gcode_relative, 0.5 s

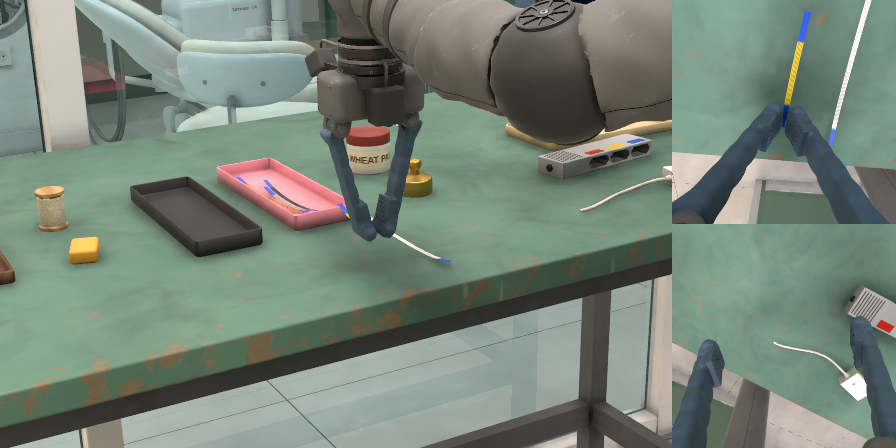R 543 -188 144, 0 0 -100, 9 -100 0, 124. L 635 73 47, 1 -1 -100, -67 -74 0, 4. Camera 205 1074 429, 40 -85 -33, -91 -42 -4

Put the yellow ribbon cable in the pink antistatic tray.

T2 G91 G1 X74.7 Y-73.8 Z9.1 A-10.2 B-10.9 C2.9 S6.2
